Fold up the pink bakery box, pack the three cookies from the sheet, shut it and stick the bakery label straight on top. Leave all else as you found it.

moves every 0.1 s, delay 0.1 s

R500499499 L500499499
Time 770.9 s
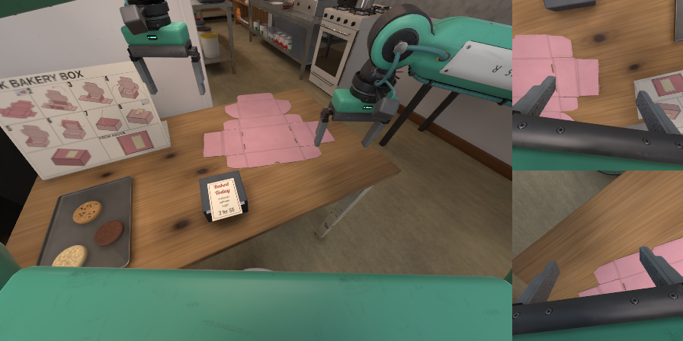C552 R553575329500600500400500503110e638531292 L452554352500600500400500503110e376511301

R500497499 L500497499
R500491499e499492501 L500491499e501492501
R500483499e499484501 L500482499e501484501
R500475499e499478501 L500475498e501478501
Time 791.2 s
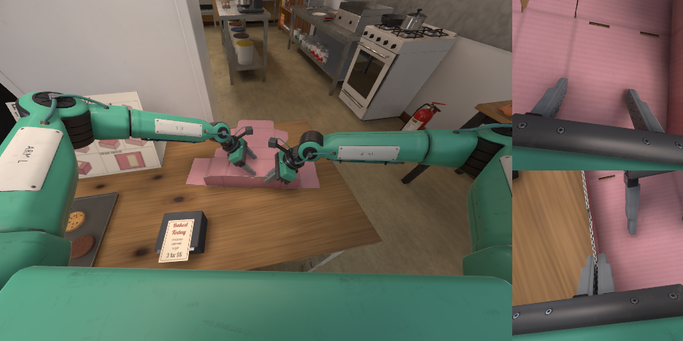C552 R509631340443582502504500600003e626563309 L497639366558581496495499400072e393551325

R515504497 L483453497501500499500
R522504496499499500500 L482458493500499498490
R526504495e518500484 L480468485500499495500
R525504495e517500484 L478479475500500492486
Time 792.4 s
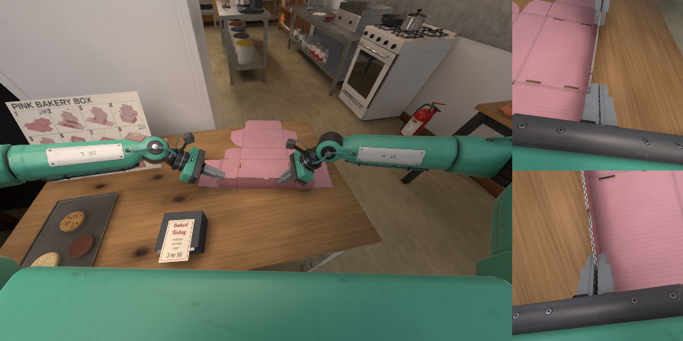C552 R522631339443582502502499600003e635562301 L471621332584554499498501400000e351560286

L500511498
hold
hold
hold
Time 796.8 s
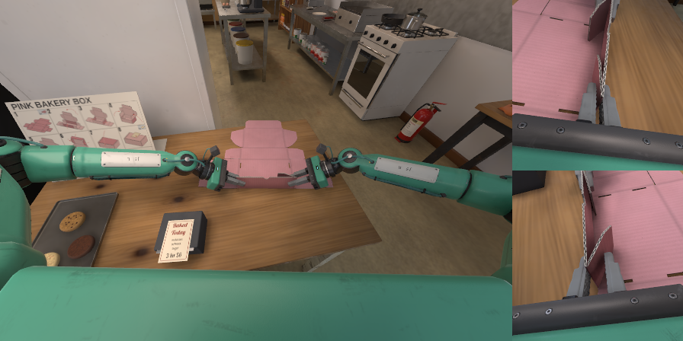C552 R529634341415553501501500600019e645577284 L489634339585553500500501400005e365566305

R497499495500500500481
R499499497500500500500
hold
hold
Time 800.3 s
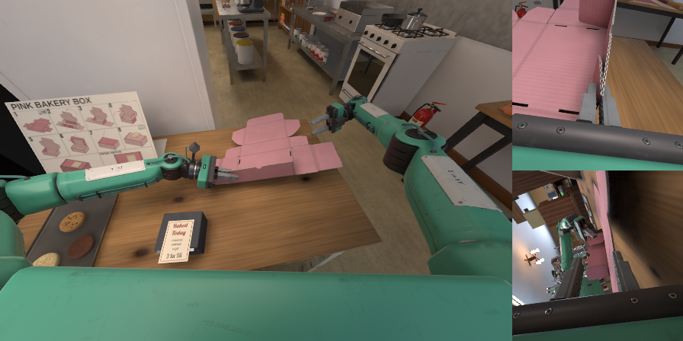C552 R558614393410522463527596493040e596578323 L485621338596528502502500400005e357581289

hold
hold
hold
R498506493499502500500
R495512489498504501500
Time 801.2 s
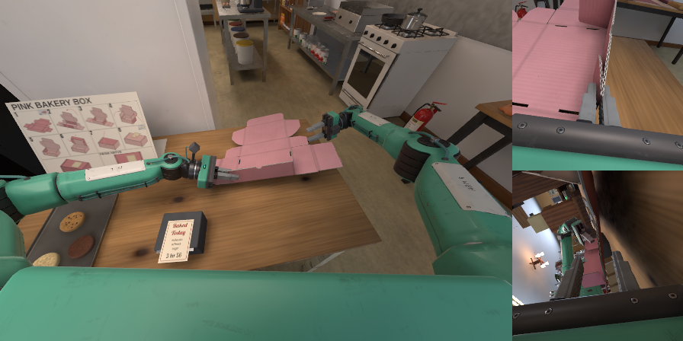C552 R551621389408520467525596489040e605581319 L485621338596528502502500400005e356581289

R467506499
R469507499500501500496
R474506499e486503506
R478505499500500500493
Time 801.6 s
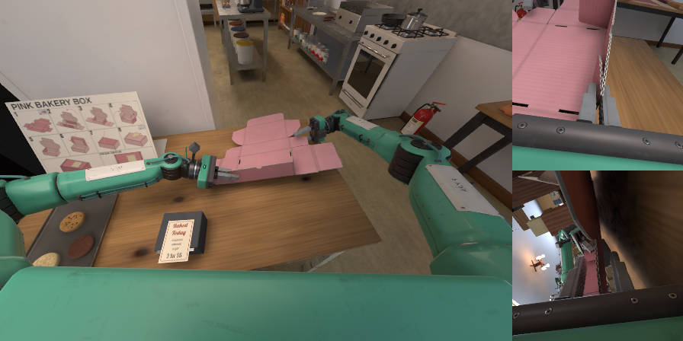C552 R538624389408520467524596489032e602582320 L485621338596528502502500400005e357581289

R485502499
R491501499500500500483
R496500499
hold
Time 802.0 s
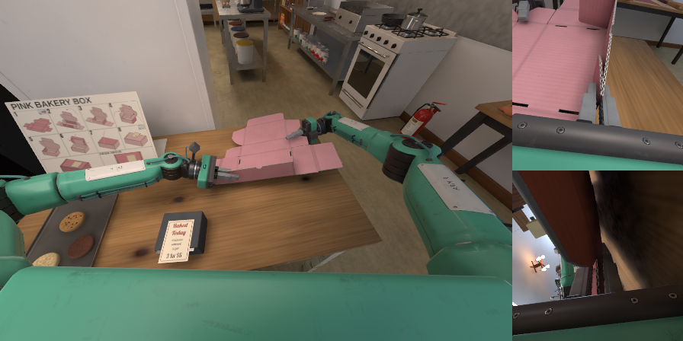C552 R533626389408520467524596489006e599583321 L485621338596528502502500400005e357581289

hold
R500498498501500500494
R500497498505499500500
R499495498510498500500
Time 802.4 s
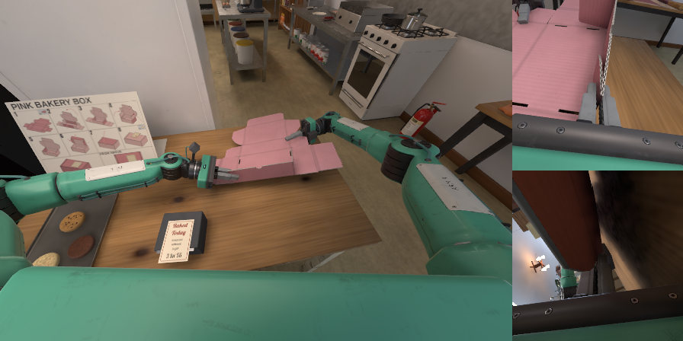C552 R533626389408520467525596490002e600582321 L485621338596528502502500400005e357581289

R498492498516496501500 L501500499500500501500
R498490498522495501500
R498490497525494501500 L501500499500500501500
R498492496525494501500 L502501499500500501500
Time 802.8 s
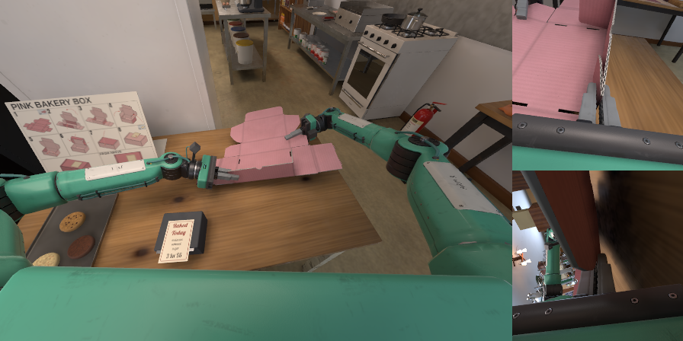C552 R532623389410528468524596515002e604578320 L485622338596529502502500400005e357580290

R499494495526494502500 L502502499500500502500
R499496495526494502500 L502503499499500502500
R500498494525495502500e514495494 L503504500499500503500
R500500493525495503500e515496492 L503505500499499503500
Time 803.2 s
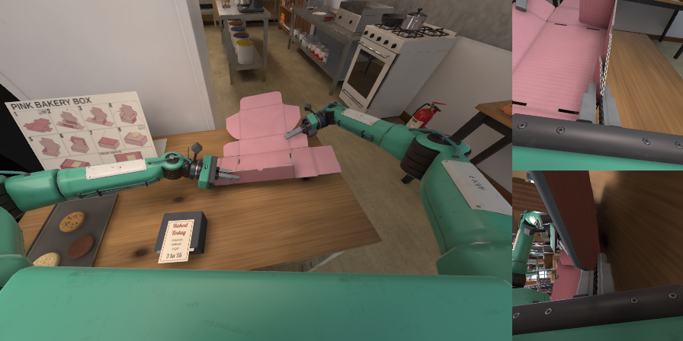C552 R531621388411537472519584550002e610576317 L485623338594533502502500400005e358578292

R501503492525495504500 L504506500500499504500
R501504492525495505500 L504507499500500504500
R502506491525496505500 L504507500499500505500
R502507491525497505500 L505508500499499505500
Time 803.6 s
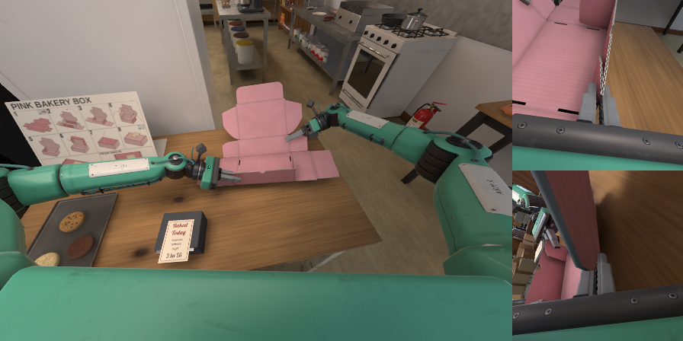C552 R531622385411541480511562577002e618577312 L486626338592539502502499400005e359575295

R503508490525497505500 L505508500499499505500
R502509490525497505500 L505508500499499505500
R502510490525497506500 L504508500499499506500
R502510490524498506500 L504508499500499506500
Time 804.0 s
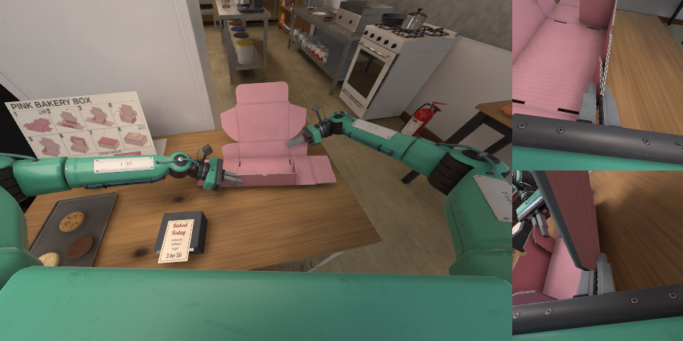C552 R532626381409540491504531595002e625583305 L488630338589546502504498400005e362570300

R502508491521498505500 L504506499500499504500
R502506492517499503500 L503504499499499503500
R501503495510499502500 L501502500
hold
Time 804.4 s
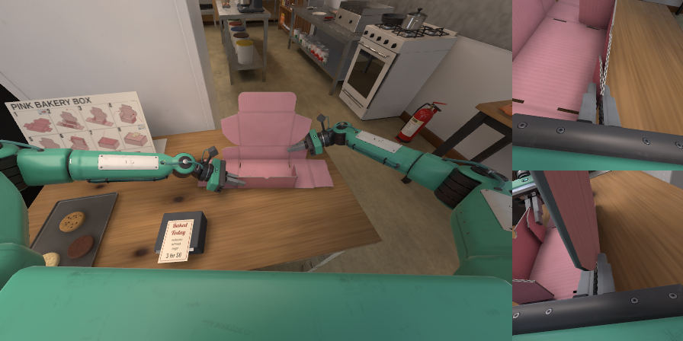C552 R533629378407536499501505600002e629588299 L489633338586551503505498400005e365566304

L500500499500500500500
L500499499
hold
hold
R499499498
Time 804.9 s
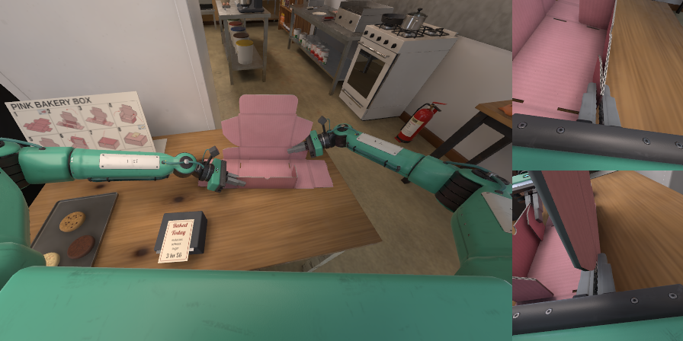C552 R533630378407536499500504600002e629588299 L489633338586551503505498400005e365566304

R499498497
hold
R499499498
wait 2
L500499501500501501500
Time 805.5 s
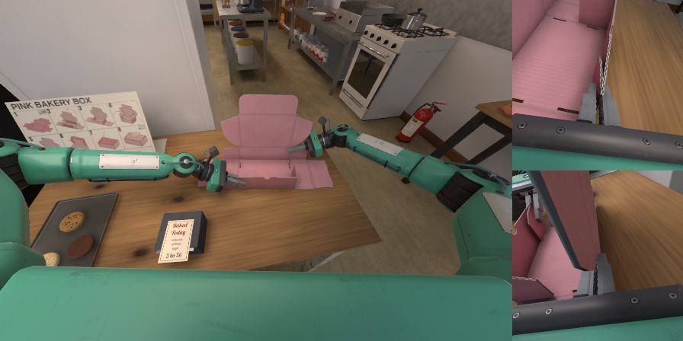C552 R533630378407536499500504600002e629588299 L489633338586551503505498400005e365566304

L498500503501503501512
L495500505502504502500
L491500505502504502515
L482499504501503501500
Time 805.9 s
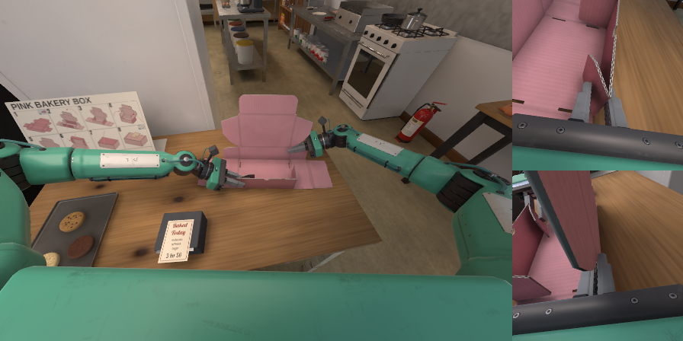C552 R533629378407536500501503600002e629588299 L488633340585553500500500400028e364567303

L473498503500501500503
L469498507500499499500e485501482
L470497515500497498494e488503484
L472497526500495497500
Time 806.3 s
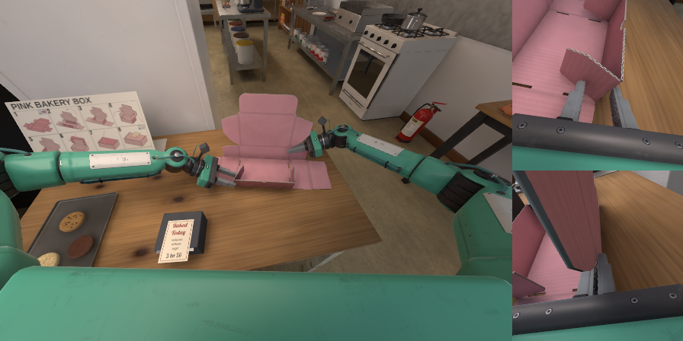C552 R533630378407536501502504600003e629588299 L478633343585552500500500400034e359568296

L474498534500494496488
R500499500 L475498538501493495500
L475498539501493495490
L477498539501493495500
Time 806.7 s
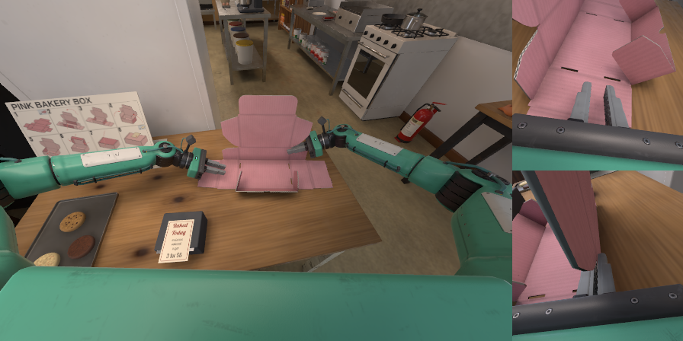C552 R533630378407536499500504600002e629588299 L467633357588547508509500400008e357573292

L481498539501493497493
L488499542500492499500e511503514
L496499543499493502500
L505499539500494503500
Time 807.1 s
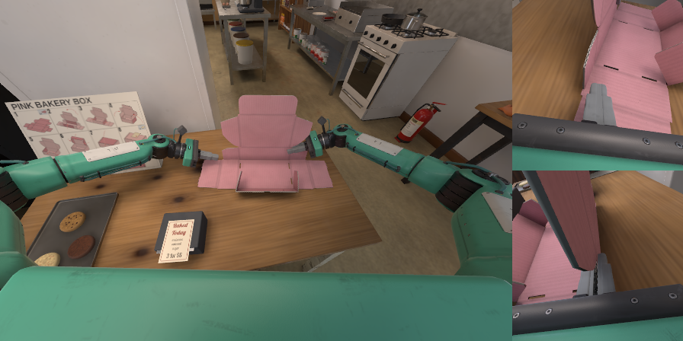C552 R533630378407536499500504600002e629588299 L460632375588544517519500402000e361575297

L513501530500495503500
L523501515500497503500
L530501501500500502500
L527501488501504499500
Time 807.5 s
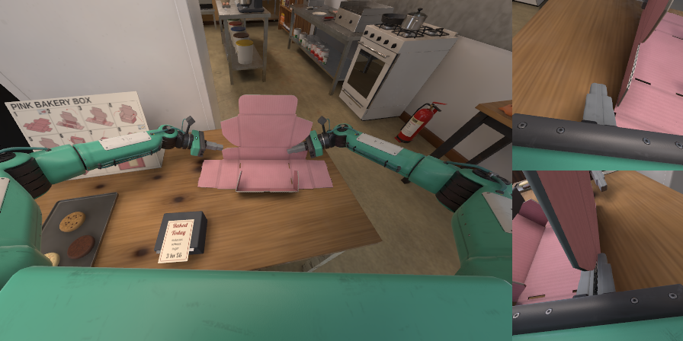C552 R533630378407536499500504600002e629588299 L467633385585548521523500403000e368575305

L521501480501507496516
L516500477501512493500
L515500478501514491527e509520502
L519500483501514492500
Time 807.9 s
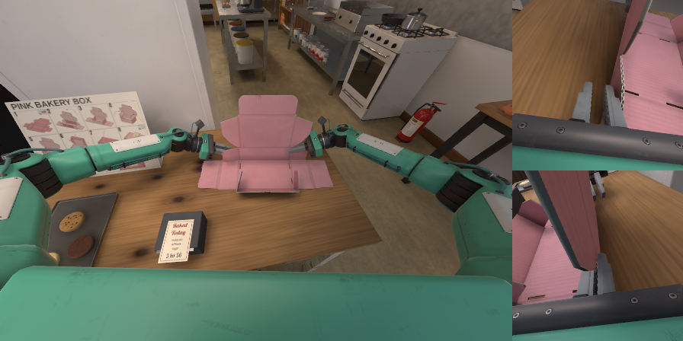C552 R533630378407536498499504600002e629587299 L475633378590542510511500401026e370581305

L524499488500510494508
L526499493500506496500
L526500495500502498493
L524498499
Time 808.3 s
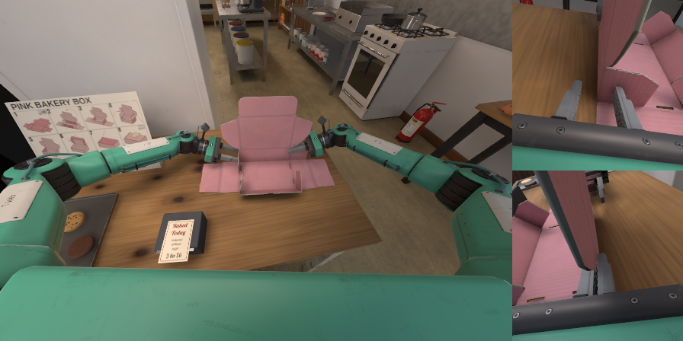C552 R533630378407536498500504600002e629587299 L484634374594534498498500400043e376585308

L520499501500500501481
L513499504
L506499504500500500500
L501499503
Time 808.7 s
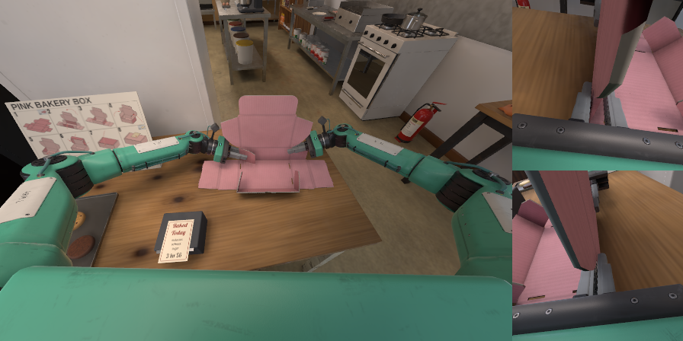C552 R533630378407536499500504600002e629588299 L491634375594535498498500400017e379586311

hold
hold
L500499499500500500483
hold
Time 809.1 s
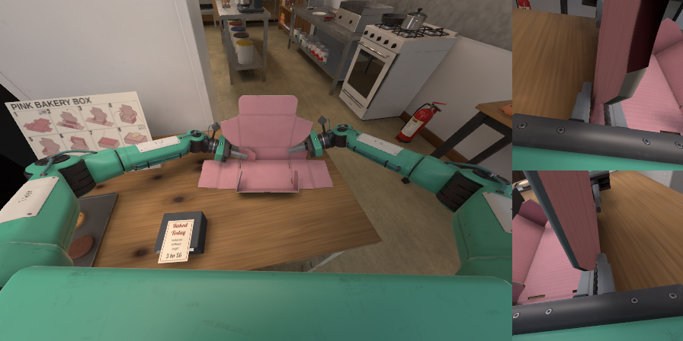C552 R533630378407536499500504600002e629588299 L491634375594534498498500400017e380586311

hold
L500499500501499500500
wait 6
L499499501
hold
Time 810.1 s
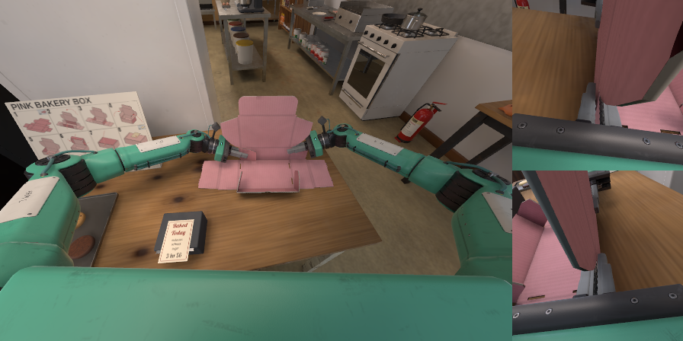C552 R533630378407536499500503600002e629588299 L491634375594534498498499400006e380586312

hold
hold
hold
R502499498500501500518
R513500499500503499500e506496496
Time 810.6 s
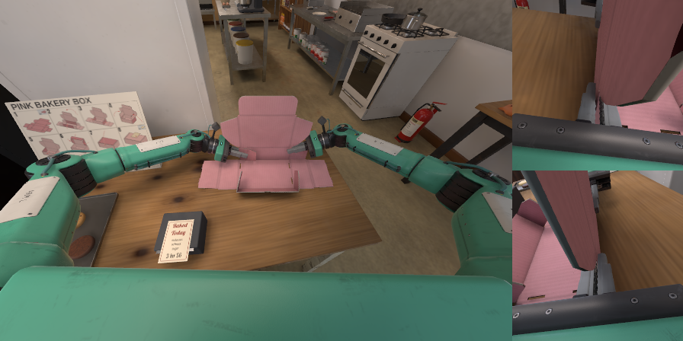C552 R533630378407536499500503600006e629588299 L491634376594534497497499400006e380586312

R527502499500505498500e513494490
R539502500501506498500e518494483
R544502500502507497500e520494479
R546502501502509497500e519493480
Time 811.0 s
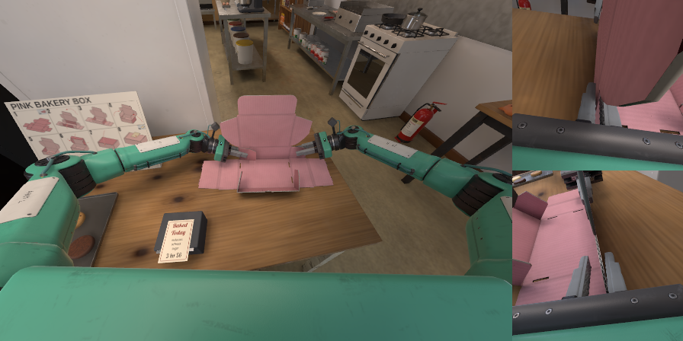C552 R548631378408539508509501600020e637585292 L491634376594534498498500400006e380586311

R542503503501509496496
R527503514500509495500
R507502525499509494484
R485502521499507495500
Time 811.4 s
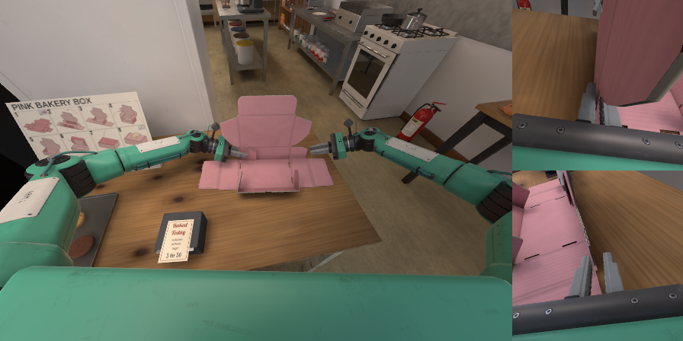C552 R559633384413545520522500598000e639582289 L491634376594534498499500400006e379586312

R471502508
R469501493500498500500
R475500485501494502513
R482500479501490505500
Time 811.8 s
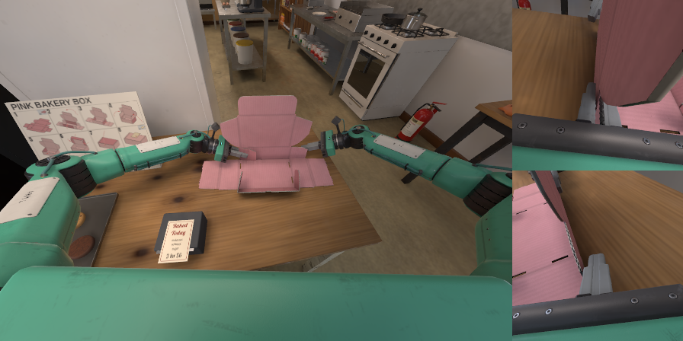C552 R548633383413546519521500598012e637583293 L491634376594534499499500400006e380586311

R485500476501487508519
R483499480501486509500
R478499486501487508511
R474499491501491505500e484508514
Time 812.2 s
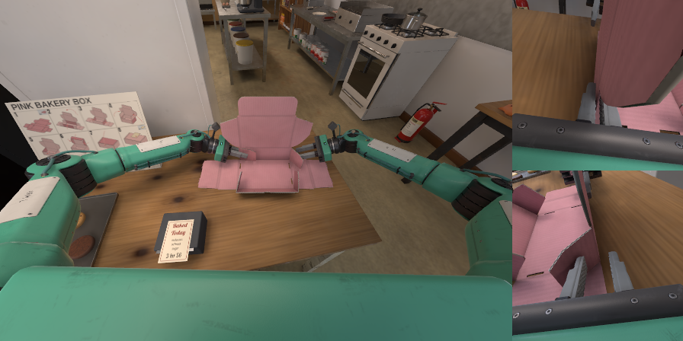C552 R541634376407536503503500600042e633589294 L491634376594534497497500400006e380586312

R473499494500496502495
R475499498
R478498501500501500476
R486499503
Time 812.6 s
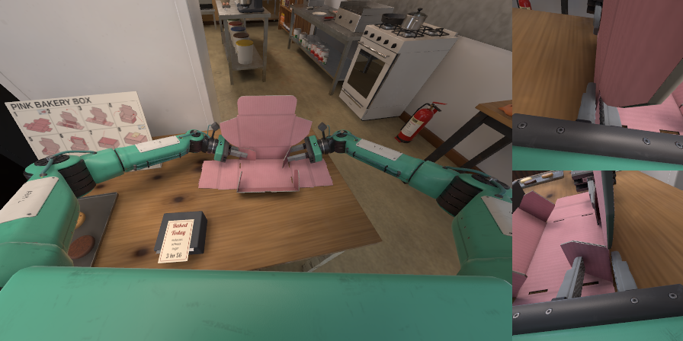C552 R531633376406534500500500600018e629590298 L490634375594534497497500400006e380586311

R491499503
R496499502
R499499501
hold
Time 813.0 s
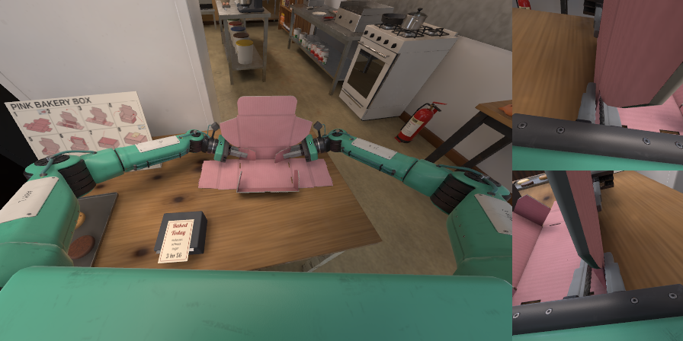C552 R529633377406534500500500600018e627590299 L491634376594534498498500400006e380586311

R500499500501500500491
R500500500501500500491
R500500499500500500494
hold
hold
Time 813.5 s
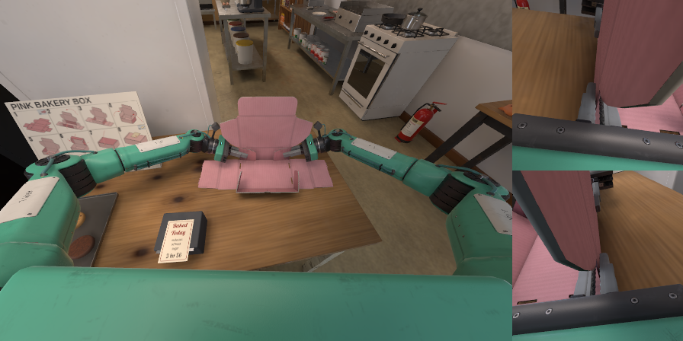C552 R529633377406534500500500600007e627591299 L491634375594534497497500400006e380586312

hold
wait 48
L498499497
L495499495500498500511
R500499499 L490499493
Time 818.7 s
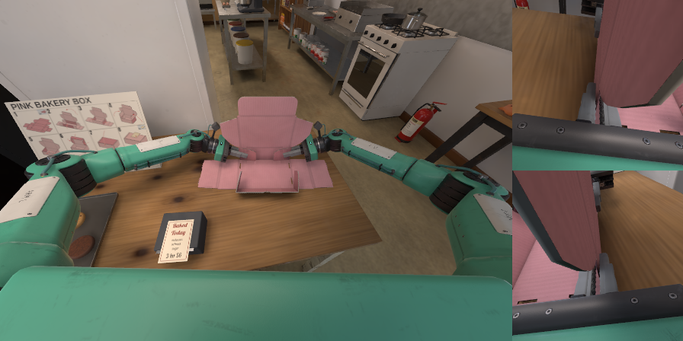C552 R529633377406534499499500600007e627591299 L490634375594535498498500400006e379586311

L485498492501498500517
L477498493
R500500500 L472497494500500500503e485495489
R500501500 L474495488500500499500e483495486
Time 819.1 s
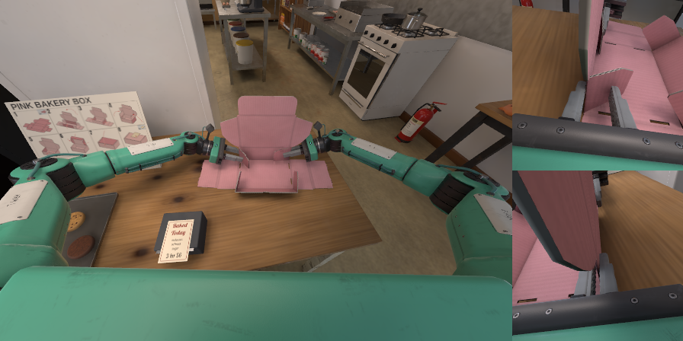C552 R529633377406534499500500600006e627591299 L483633373594535500500500400035e372584306

R500501500 L482491477500500497513e480497481
L489488463500500495500e477499476
L495486455500500495516
L498484451500501495500
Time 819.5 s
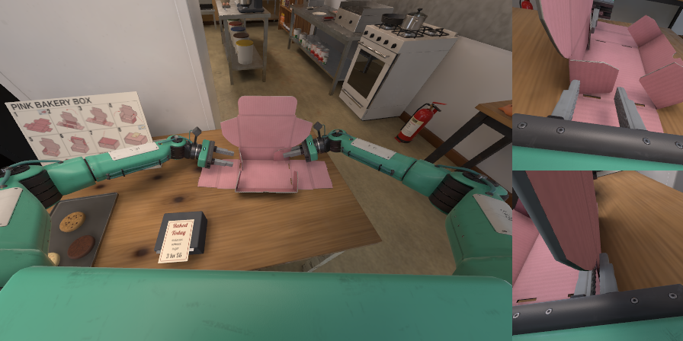C552 R529634377406534500500500600006e627591299 L476630362595530500500500400058e362583296

L500484451500501494516
L502485454500500494500
L507487460500500494511
L517491474500501493500
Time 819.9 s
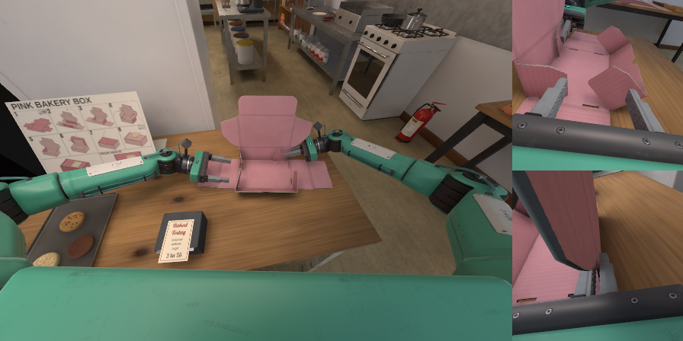C552 R529634377406534500500500600006e627591300 L476623343597523501500500400090e355583285

L527496487500501493504
L532498497500501493500e517519515
L530499503500500494500e518518516
L519500512500500496500e517515515
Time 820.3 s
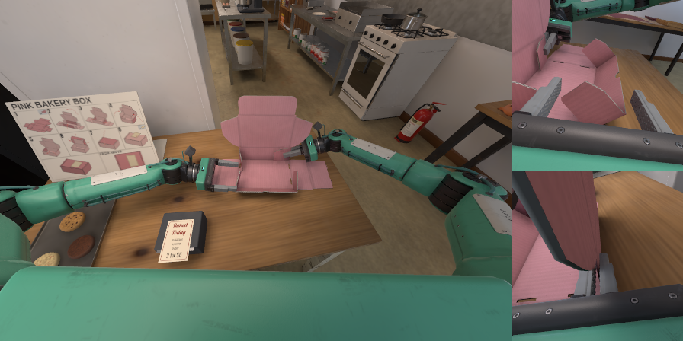C552 R529634377406534500500501600006e627591300 L487622338599513499499500400095e360591289

L507500521500500498500e513507514
R499500499 L501500526
L500500526
L499501525
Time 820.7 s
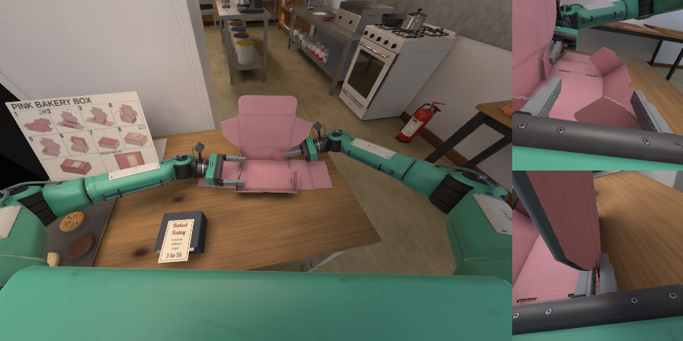C552 R529634377406534500500501600006e627591300 L490622347599510499499500400095e365592294

L497504523500499500496
L496506517
L497508511501500501489
R501500497 L498509506
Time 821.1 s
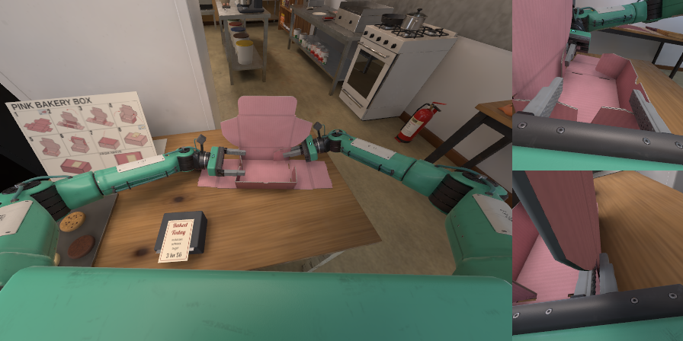C552 R529634377406534500500500600006e627591300 L490622355600510500500499400084e368593297

R503499495500500499511 L498510502502500501491
R508498493 L498511499
R513496494501501500515 L498512498501500501494
R520497495
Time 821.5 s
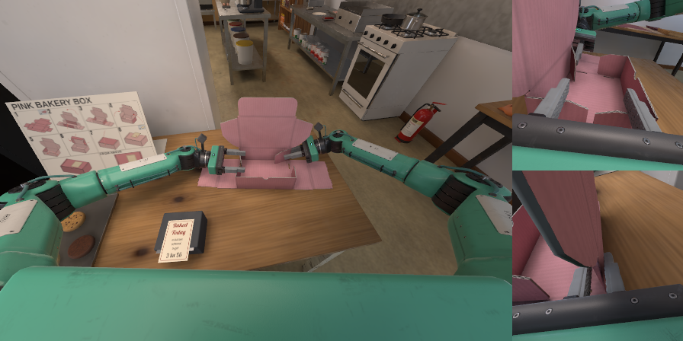C552 R531634375406534500500500600028e630590298 L490624357600510499499499400069e369594298

R527497497501499500503
R532497497504493495500
R533497494510486490496
R532497490516478484500e502476510 L498511499
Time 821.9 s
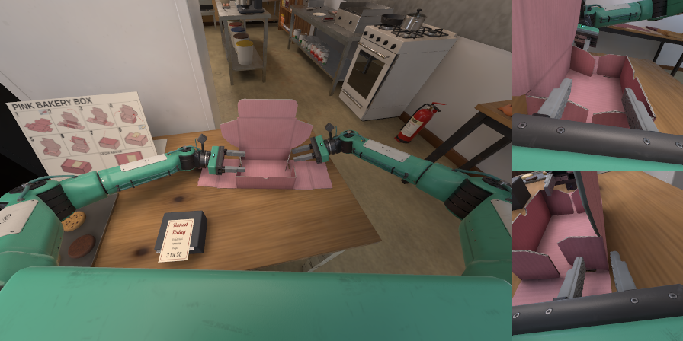C552 R543633374408538496494495600035e633587295 L489624357600510499499499400069e369594298

R532498488520471480494e500470512
R532497487523468477500
R532498486523468477494
R533498486523468476500
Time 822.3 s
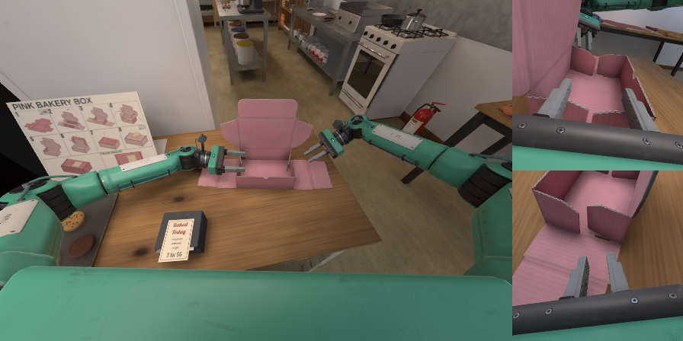C552 R556632369428566479452475584019e635575298 L490624357600510499499499400069e369594298

R533498486523467476493
R533498486523467476500
R533499486523467476496
R531500487522470478500
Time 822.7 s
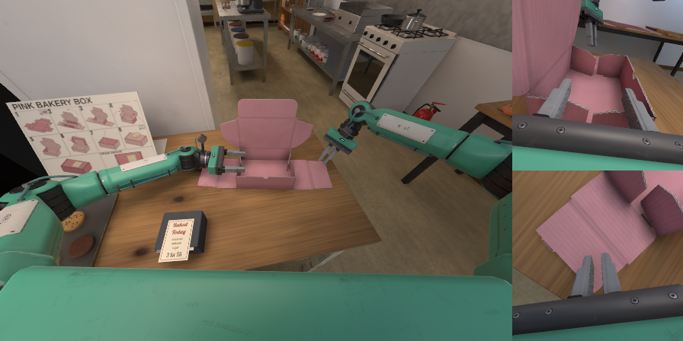C552 R570632363466592481413477543005e639566296 L490624357600510499499499400069e369594298

R528502489520472480494
R520509492514480485500e509493489
R511516496508488491500e504498495
R504518498504495496500
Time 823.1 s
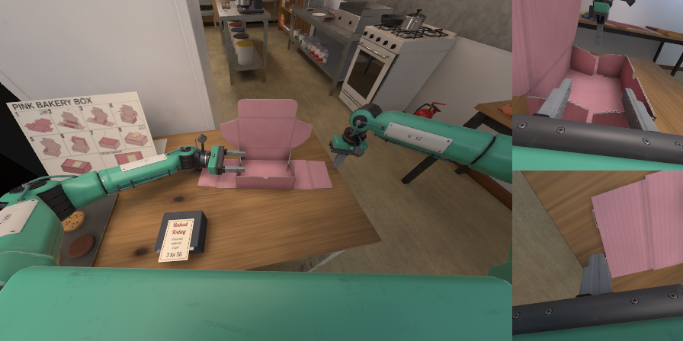C551 R581634359494600498400495506000e643563291 L489624358600510499499499400069e369595299

R501517499
R499510500
hold
hold
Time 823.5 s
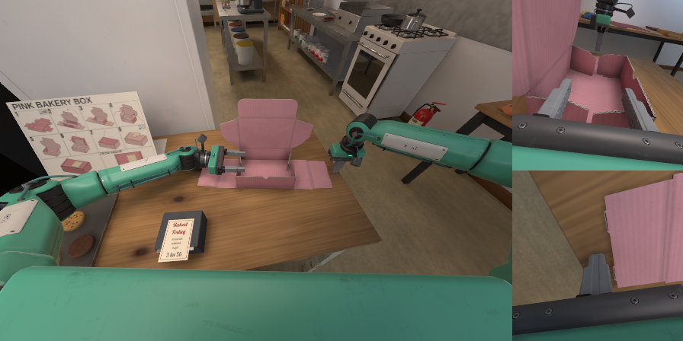C552 R581640359497600500400497503000e643564291 L489624357600510499499499400069e369594298

hold
hold
hold
R500500501
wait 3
R499503499
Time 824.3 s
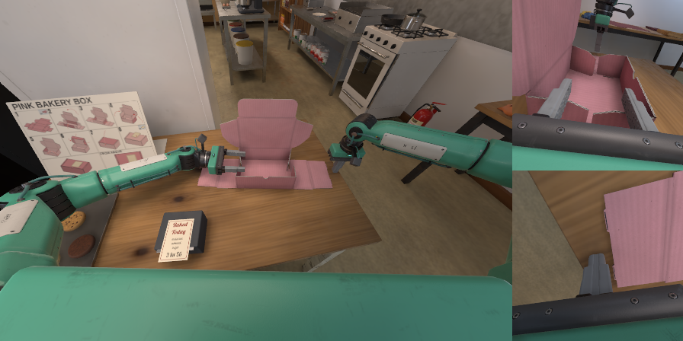C552 R581640359496600500400496503000e643564291 L489624357600510499499499400069e369594299

R498507497500501500500
R497511496500502500500
R497511496500502500500
R495506497
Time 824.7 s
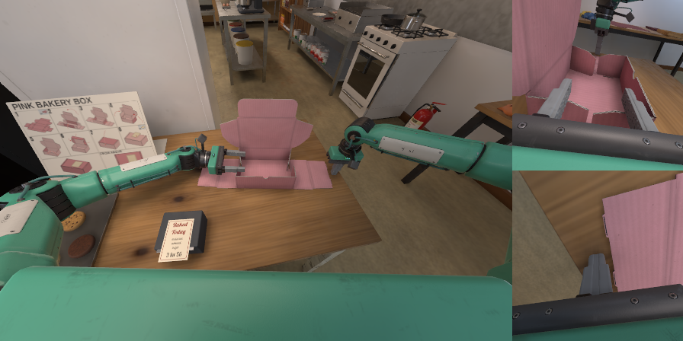C552 R580644358496600500400496505000e643566291 L489624357600510499499499400069e369594298

R493501499
R490501499
R489499500
R491494500
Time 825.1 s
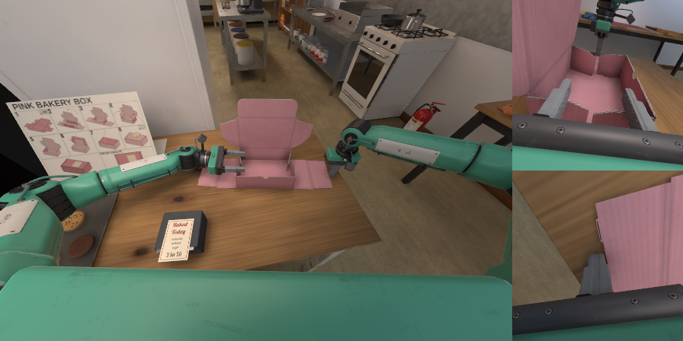C551 R578644357497600500400497506000e642566292 L489624358600510499499499400069e369594299

R494487500
R492480500
R489477500 L499511499
R486477500
